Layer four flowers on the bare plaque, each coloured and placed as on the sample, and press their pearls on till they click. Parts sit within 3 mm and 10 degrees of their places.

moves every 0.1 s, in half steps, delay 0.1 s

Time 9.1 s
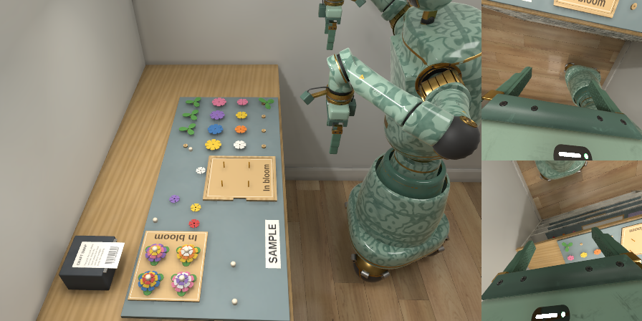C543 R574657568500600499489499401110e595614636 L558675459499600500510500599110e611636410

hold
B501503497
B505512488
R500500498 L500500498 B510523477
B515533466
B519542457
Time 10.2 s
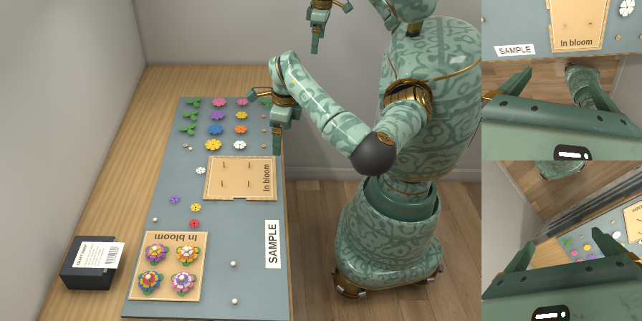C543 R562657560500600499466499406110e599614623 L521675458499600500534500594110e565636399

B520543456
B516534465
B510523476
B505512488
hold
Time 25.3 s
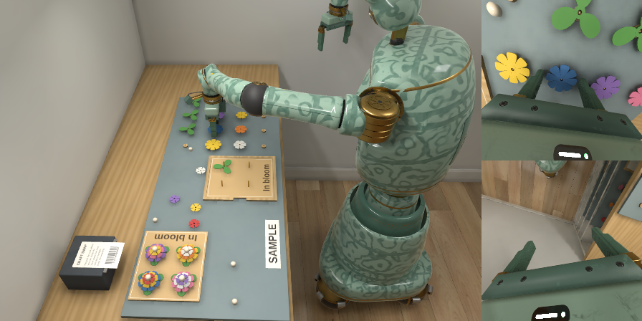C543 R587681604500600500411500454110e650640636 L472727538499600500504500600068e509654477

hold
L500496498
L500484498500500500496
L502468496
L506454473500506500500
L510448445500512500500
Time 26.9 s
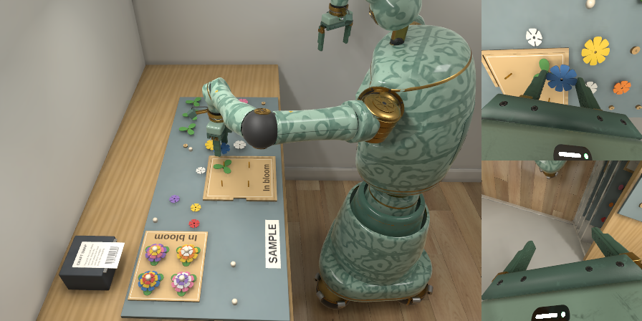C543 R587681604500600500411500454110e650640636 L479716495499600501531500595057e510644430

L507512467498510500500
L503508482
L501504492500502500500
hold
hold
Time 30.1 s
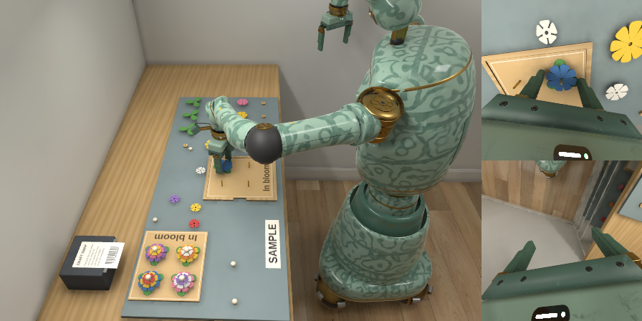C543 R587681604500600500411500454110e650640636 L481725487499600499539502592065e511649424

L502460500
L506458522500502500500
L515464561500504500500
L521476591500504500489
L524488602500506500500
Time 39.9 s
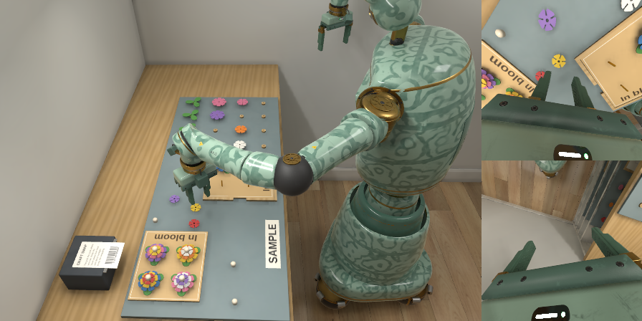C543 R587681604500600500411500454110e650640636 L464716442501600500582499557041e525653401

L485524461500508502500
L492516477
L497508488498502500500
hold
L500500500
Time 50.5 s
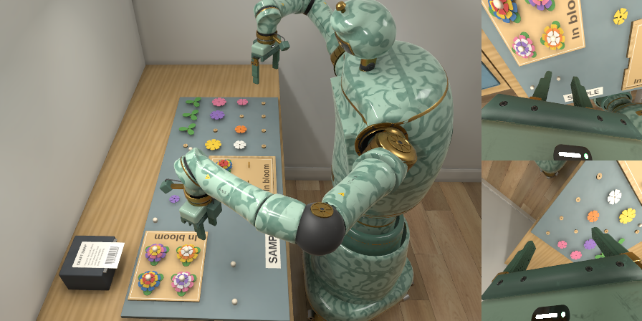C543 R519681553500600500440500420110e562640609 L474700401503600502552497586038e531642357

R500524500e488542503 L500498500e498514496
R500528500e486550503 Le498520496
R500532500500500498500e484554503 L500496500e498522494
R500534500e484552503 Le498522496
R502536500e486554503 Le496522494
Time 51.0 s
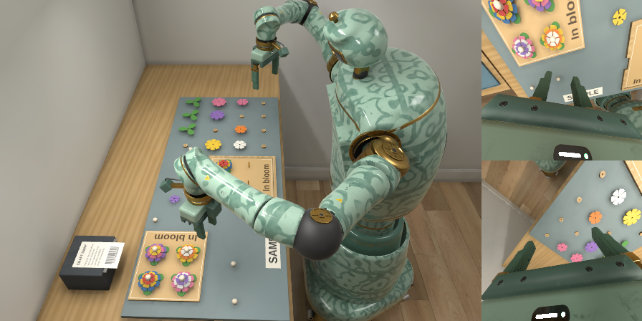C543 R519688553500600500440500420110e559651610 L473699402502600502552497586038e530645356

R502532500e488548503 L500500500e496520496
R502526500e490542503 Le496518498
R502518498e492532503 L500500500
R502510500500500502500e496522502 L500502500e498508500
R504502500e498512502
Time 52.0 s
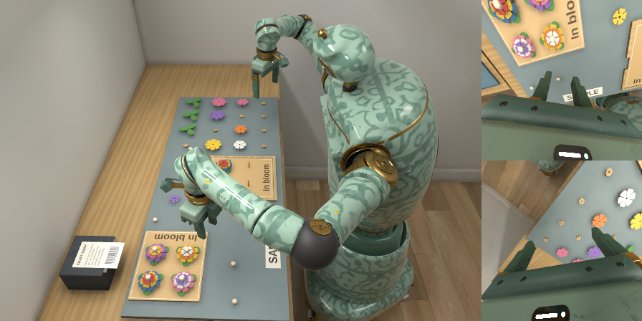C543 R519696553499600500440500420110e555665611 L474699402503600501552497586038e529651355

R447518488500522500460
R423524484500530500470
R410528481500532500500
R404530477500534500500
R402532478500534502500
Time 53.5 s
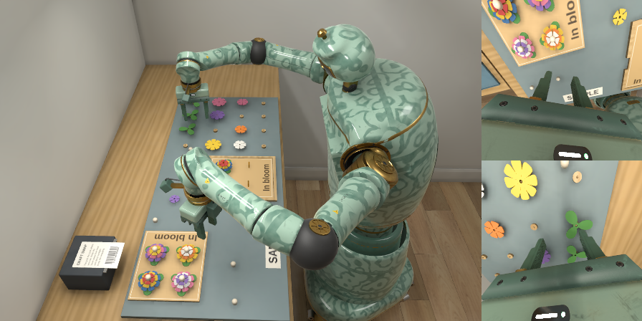C543 R453715538501600499400501491066e512672577 L474700402503600501552498586038e529651355

R465518493500520502500
R482512497502512502500
hold
R498500500
R500498500
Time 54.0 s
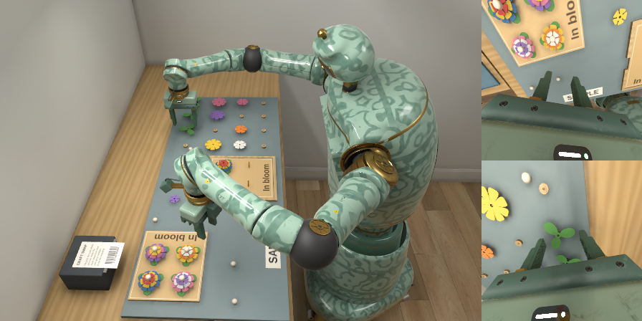C543 R444720536501600500400501507066e508673569 L474700402503600501552497586038e529651355

hold
hold
R500512502500498502500
R500526504500494502500
R502528504e506526506
R502520502
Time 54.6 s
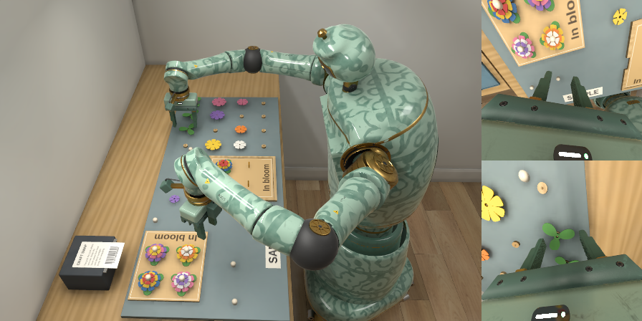C543 R444722537500600500400500506066e508675569 L474700402503600501552497586038e529651355

R502512500
R502508498
hold
hold
R500498500498500502486
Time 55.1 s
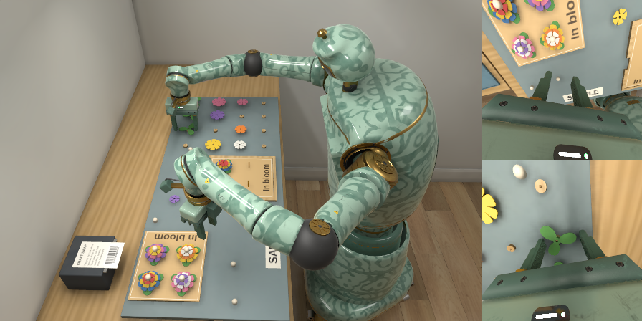C543 R444726537500600500400500505066e508678569 L474700402503600501552497586038e529651355

hold
R502498502500500500500
hold
R502496500500500500496
R500484500
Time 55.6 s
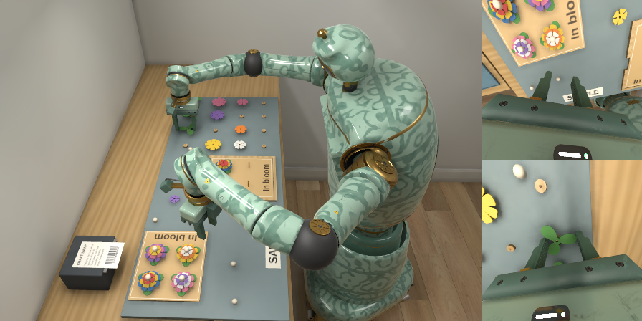C543 R444726537499600500400499505054e508678570 L474700402503600501552497586038e529651355

R504468496
R520452474
R538446449
R551458430
R558478421
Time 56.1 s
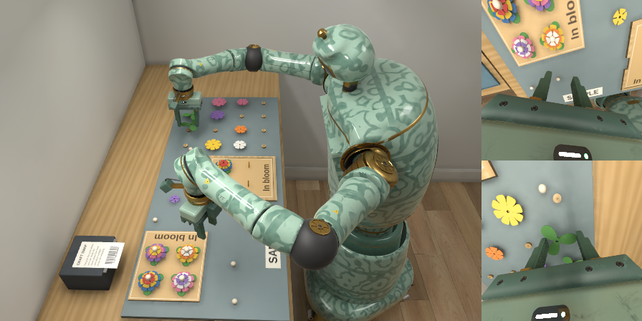C543 R449716530499600500400499505054e508674570 L474700402503600501552497586038e529651355

R560492417
R564498415
R564498415500498498500
R562498415
R561498413
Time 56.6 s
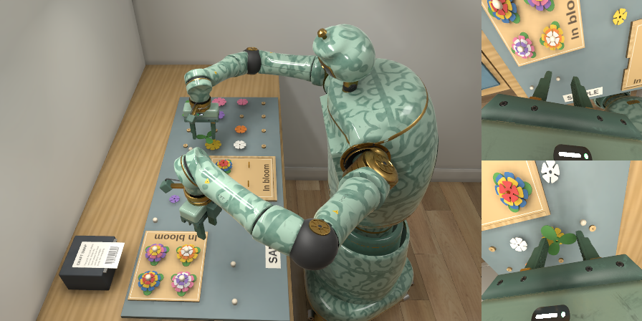C543 R466714508499600500400499504054e507674566 L474700402503600501552497586038e529651355

R562498415
R564498415498498500500
R564498415
R562498415e488494443
R560500417
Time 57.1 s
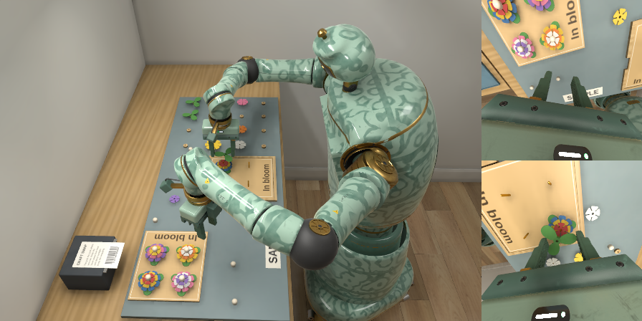C543 R481714487499600500400499503054e503676553 L474700402503600501552497586038e529651355

R558502421
R555506428
R546510440
R535514455500498500500
R522512472
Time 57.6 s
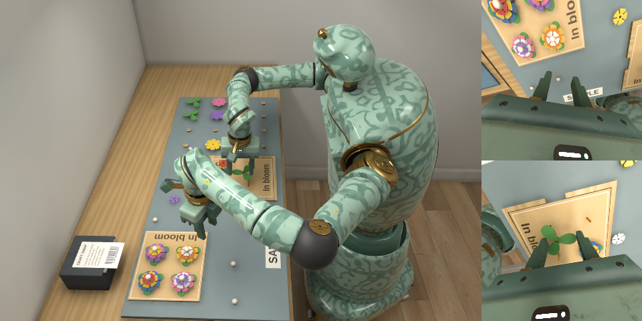C543 R495715467500600500400500503054e501676537 L474700402503600501552497586038e529651355

R513508483
R506504494498500500500
hold
hold
R502498500
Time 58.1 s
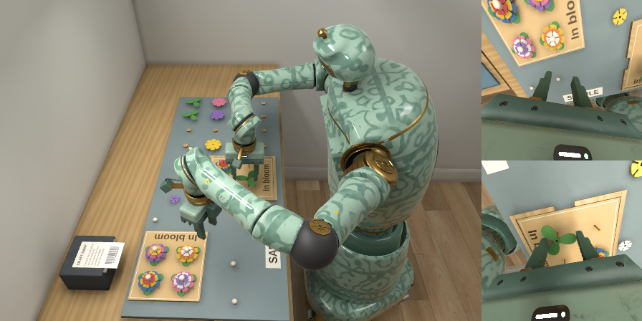C543 R498718463500600500400500502054e501678533 L474700402503600501552497586038e529651355

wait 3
R500502500500496500500
R502506500498492498500
R502506502498492496500
R502504502
R500504500
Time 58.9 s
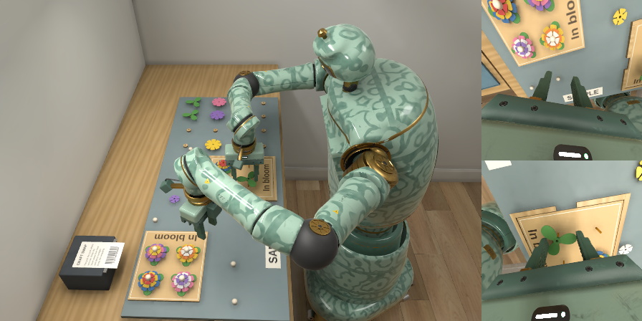C543 R499719463502600499400502497054e501679534 L474700402503600501552497586038e529651355

R500506500
R502510500
R502514500
R502524500
R502532502
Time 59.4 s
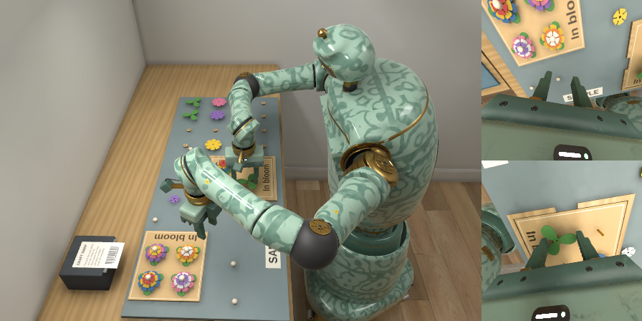C543 R499722463501600499400501497054e502680534 L474700402503600501552497586038e529651355

R502526502
R500512500
R500504500
hold
hold
R502500500500498500510
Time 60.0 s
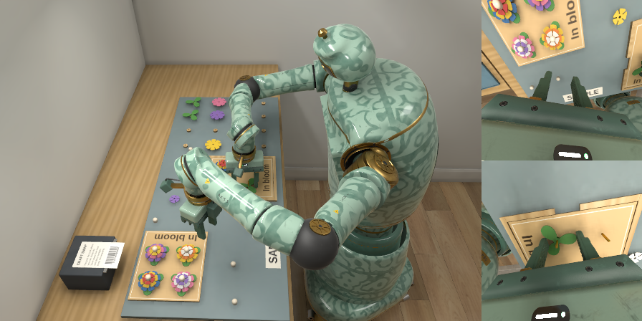C543 R499726463502600499400502497054e502684534 L474700402503600501552497586038e529651355

R502500500500498500509
R500500500
hold
R502492500
R502482500e498496498
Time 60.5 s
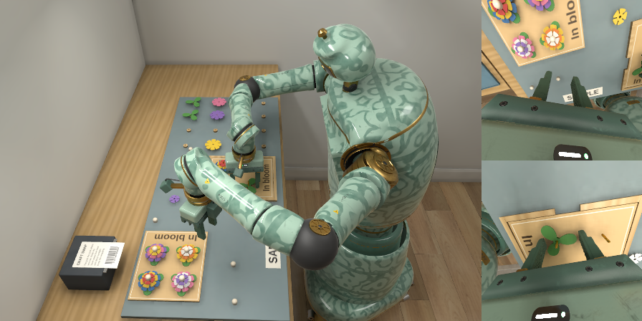C543 R499727463502600499400502497063e502684534 L474700402503600501552497586038e529651355

R502468500e498486498
R500454500e496472496
R490450521500502500500e497466516
R470458556e498470550
R455472586500502500503e502478576 L500498502
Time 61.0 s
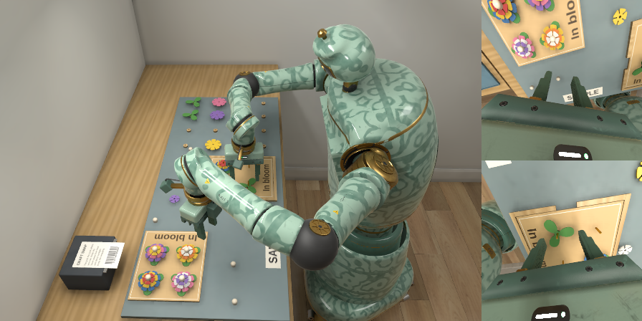C543 R498718464502600499400502497063e501679535 L474700402503600501552497586038e529651355

R449488596500502500500e507488584
R449494594502502500500e512490581
R449498594502504500500
R449500596
R447500598502502502500
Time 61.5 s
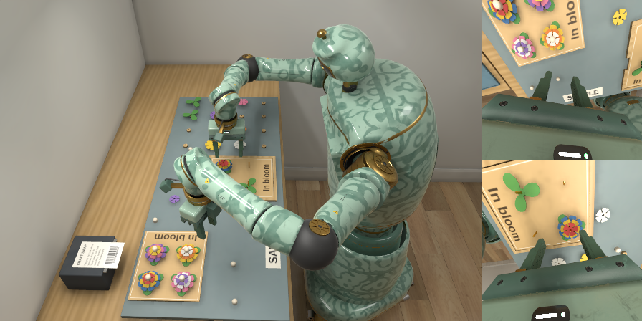C543 R486714486501600499400501499066e503675556 L473700402503600501552497586038e529651355

R449500596502502502500
R449500594
R449500594500504500500e524496548
R449500596e523498542
R449500596502504502500
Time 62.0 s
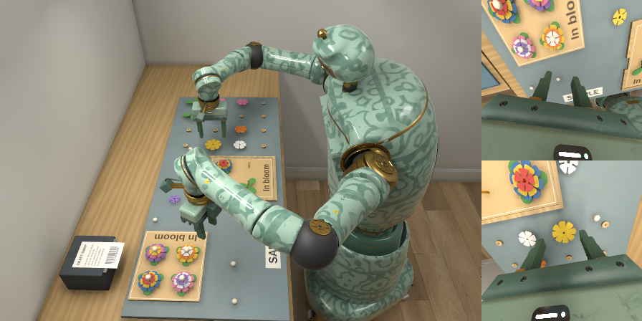C543 R470714514501600499400501501066e510672573 L474700402503600501552497586038e529651355

R451500594
R449498596502502502500
R449498596
R451502592500504502500
R453506588
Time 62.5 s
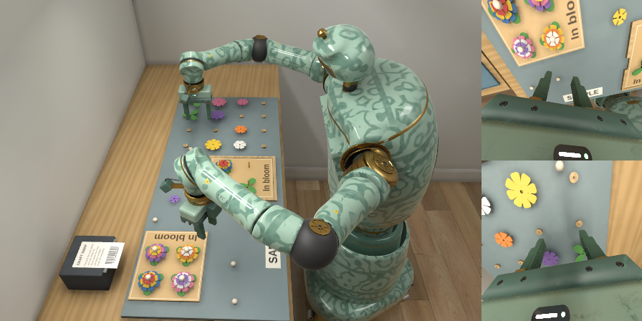C543 R456715540500600499400500504066e514669581 L473700402503600501552497586038e529651355

R460514573502502500500
R470522556502502502500
R481522538502502502500
R488516523
R493508511
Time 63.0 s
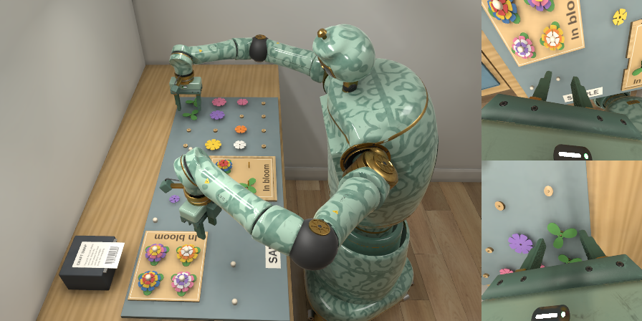C543 R447718557500600499400500506066e514670581 L473700402503600501552497586038e529651355

hold
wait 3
R502500500
hold
hold
hold
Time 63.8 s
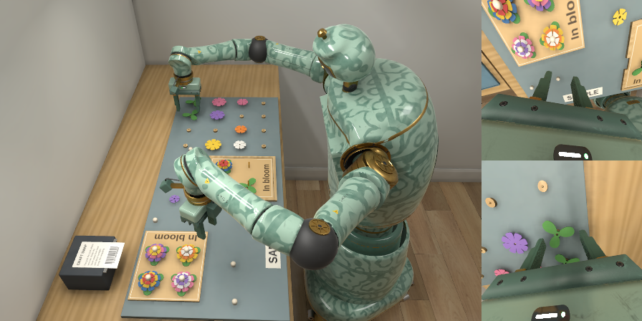C543 R445720559500600500400500506066e514671580 L473700402503600501552497586038e529651355

R502510498
R502522498500498500500
R502526498
R502520498500498500500
R502512500
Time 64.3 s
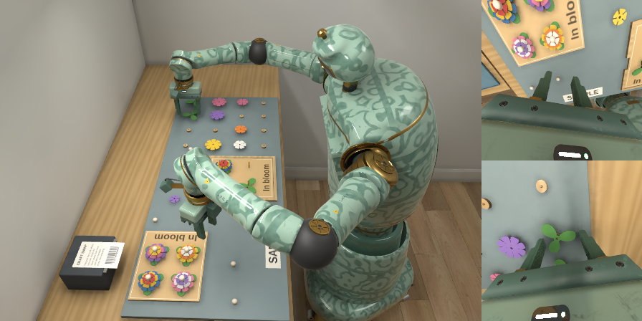C543 R445725559500600500400500505066e514673580 L473700402503600501552497586038e529651355

R502508500
hold
hold
R502498500500500500485
hold
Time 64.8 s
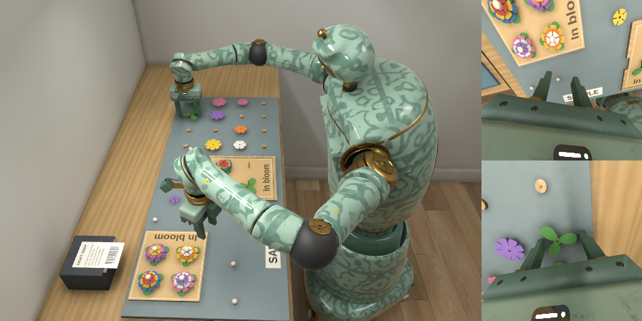C543 R445726559500600500400500505066e514674580 L473700402503600501552497586038e529651355

hold
hold
R500496500
R500482500500500500497
R504466496
R520452474500500500497
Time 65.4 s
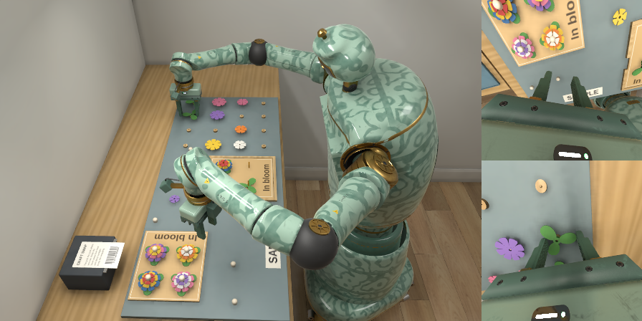C543 R445725559500600500400500505054e514673580 L473700402503600501552497586038e529651355

R538448449e509484513
R553460430e509494513
R558478419500498500500
R562490415
R564496415
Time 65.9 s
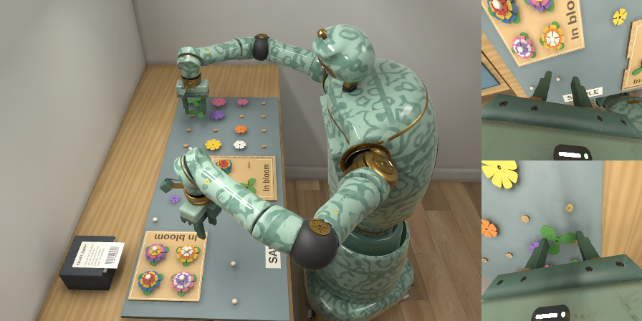C543 R455715545499600500400499504054e516670583 L473700402503600501552497586038e529651355

R563498413
R561500413498498498500
R564500415
R564498415
R563498413e477516462
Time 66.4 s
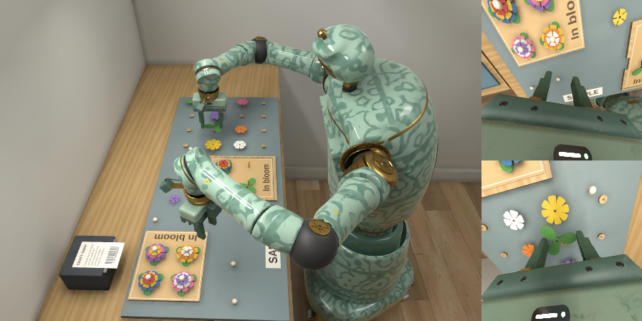C543 R470714525499600500400499503054e514672580 L473700402503600501552497586038e529651355

R563500413e474518456
R562500415498498500500e474516450
R562498417e476512448
R560502419e475514440
R554506426e477516440
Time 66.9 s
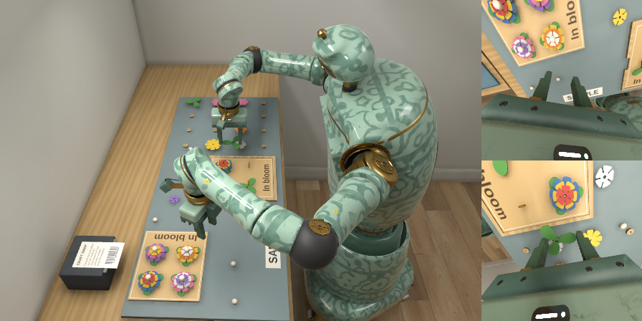C543 R489714500499600500400499502054e507675568 L473700402503600501552497586038e529651355

R544512440500498498500e484516449
R535516455
R522514472
R513510483
hold
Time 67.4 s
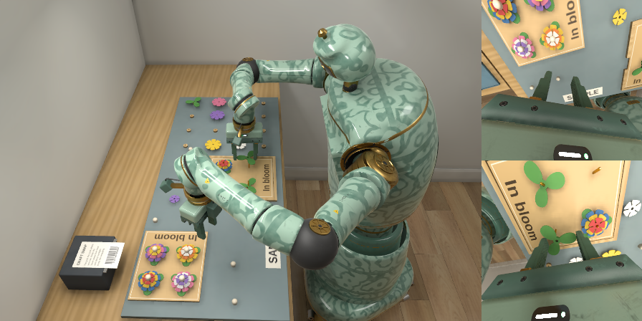C543 R499718486500600500400500502054e504679555 L474700402503600501552497586038e529651355

R504500498
hold
hold
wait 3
R500502500498498500500
R498506500
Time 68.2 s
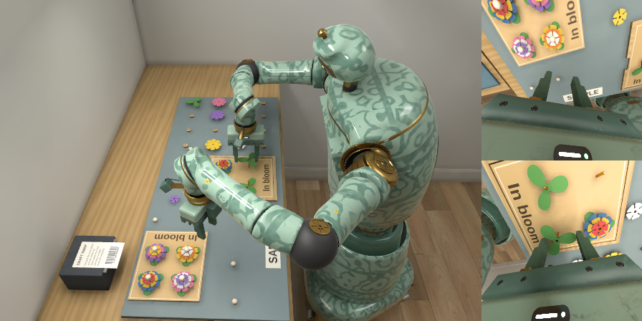C543 R500718485500600500400500502054e503679555 L473700402503600501552497586038e529651355

R498506500
R500506500500498502500
R502510500
R502514502
R502524502
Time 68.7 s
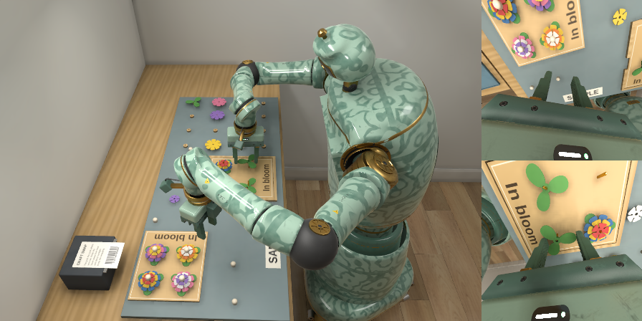C543 R499720485500600499400500500054e504681555 L474700402503600501552497586038e529651355

R502532500
R502526500
R500512500
R500504500
hold
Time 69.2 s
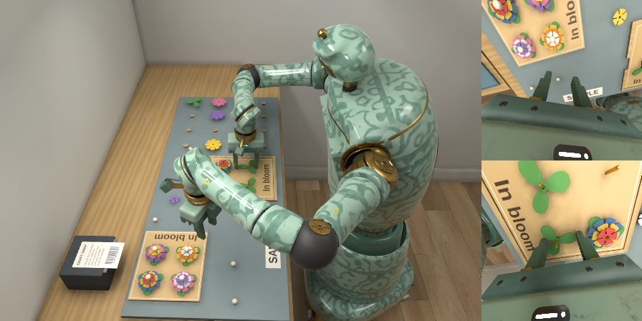C543 R499727485500600499400500500054e504685556 L473700402503600501552497586038e529651355

hold
R500502500500500500510
R500502500500500500509
hold
R502498500
R502492500
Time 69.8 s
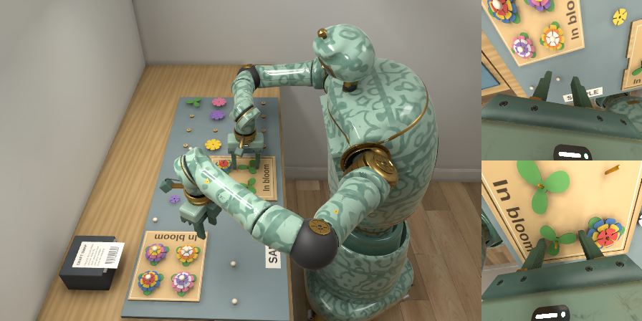C543 R499727485500600499400500500063e504685556 L473700402503600501552497586038e529651355

R502482500
R500468500
R500454500
R490450521e501472516
R470458556e512476549
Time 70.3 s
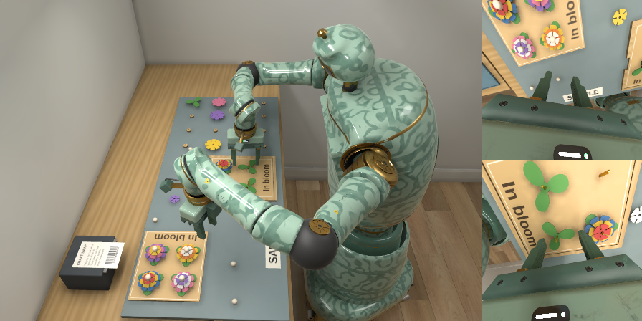C543 R499721485500600499400500500063e504680555 L473700402503600501552497586038e529651355

R455472586500502500503
R449488596
R451496594
R451500594502502500500
R449500596
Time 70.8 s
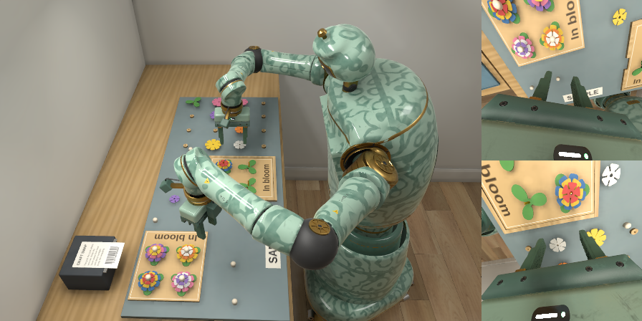C543 R488714505500600499400500500066e510675573 L473700402503600501552497586038e529651355

R449500596
R449500596500502500500e531494544
R449498594e529496538
R449500594502502500500e524492530
R449500596e520490523
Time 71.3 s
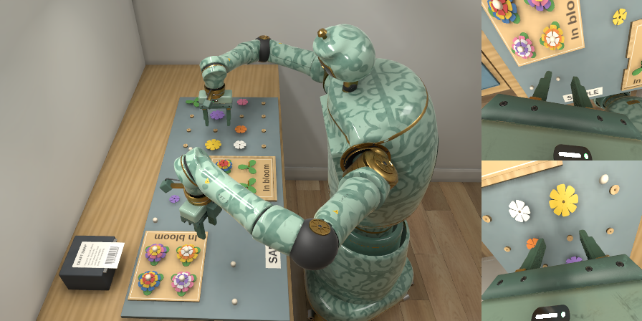C543 R475715528500600499400500502066e519673586 L474700402503600501552497586038e529651355

R449500596
R449498596502502502500
R449498596
R449500594
R451502590
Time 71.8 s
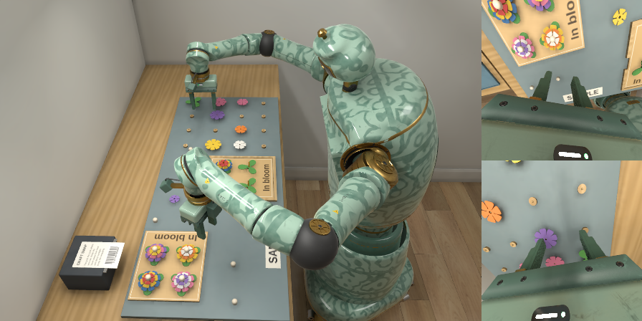C543 R461715554500600499400500503066e522670591 L474700402503600501552497586038e529651355

R455506586502502500500
R460512575
R468516557502502502500
R479518540
R488514521
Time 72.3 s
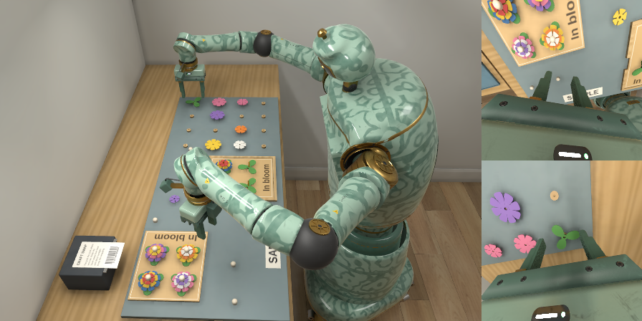C543 R448717578501600499400501505066e519669587 L473700402503600501552497586038e529651355

R493508509
hold
R500500500
hold
hold
hold
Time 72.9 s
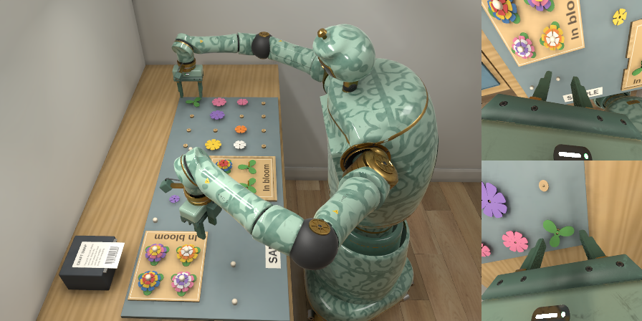C543 R446720581500600500400500505066e518669586 L473700402503600501552497586038e529651355

hold
R502514498
R502526496
R502528498
R502522500
R502514500
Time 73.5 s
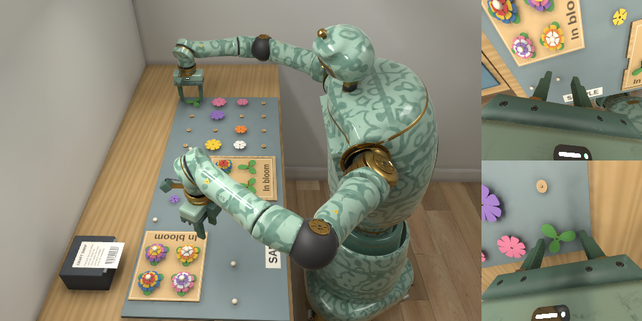C543 R446724581500600500400500505066e518672586 L473700402503600501552497586038e529651355

R500506500
hold
R502500500
R502500500500500500485
hold
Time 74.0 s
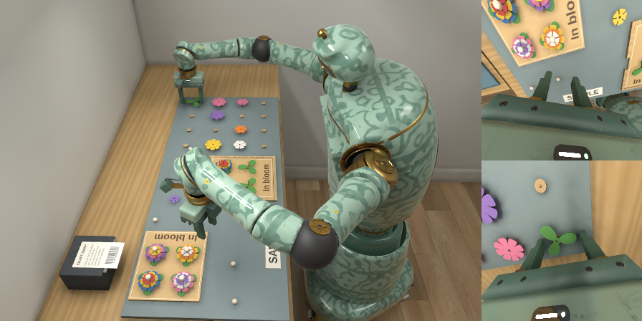C543 R446726581500600500400500505066e518673586 L473700402503600501552497586038e529651355

hold
hold
R502496500
R500482500500500500496
R502468496500502500500
R508456477500512500500
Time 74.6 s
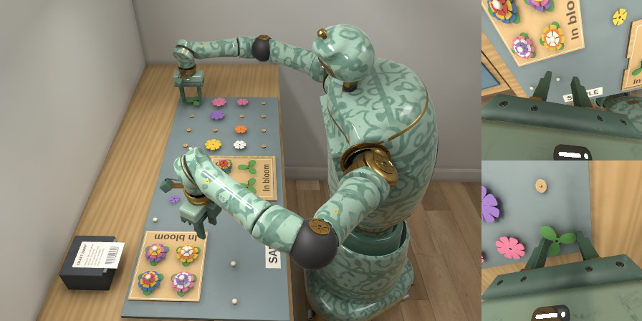C543 R446724581500600500400500505054e518672586 L473700402503600501552497586038e529651355

R515454457500522500500
R517460440500530500500
R521474432500536500500
R522486426500538500500e500510500
R524494424500536500500
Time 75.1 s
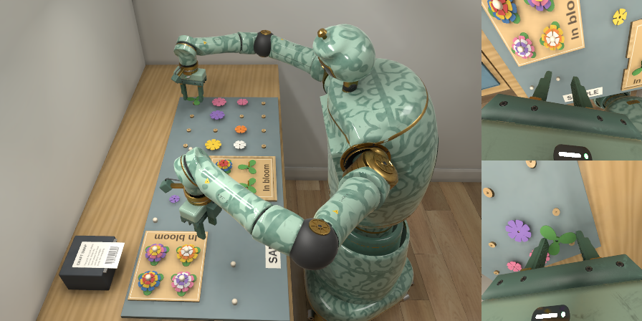C543 R450715569500600500404500526054e519668587 L473700402503600501552497586038e529651355

R524498424498536500500
R522498424498536500500
R524500424500538500500
R522500424500538500500
R522498424498536500500
